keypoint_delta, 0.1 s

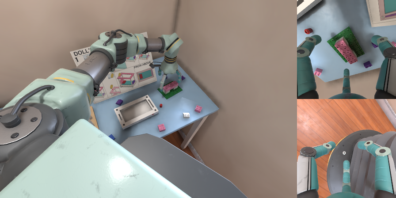R 130 1034 -304, -40 83 -38, -68 1 73, 60, tips 0 -38 147, 33 19 147, -33 19 147. L 105 594 561, 0 100 0, -52 0 86, 126, tips 0 71 147, 62 -36 147, -62 -35 147. Base. Head 34 54. Camera 1460, 0 81 59, 100 0 0

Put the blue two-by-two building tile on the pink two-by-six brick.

R500500500502500496496500503t500500500i500500500m500500500 L456496442526501496479500504t500494500i491505500m509505500 B500500500
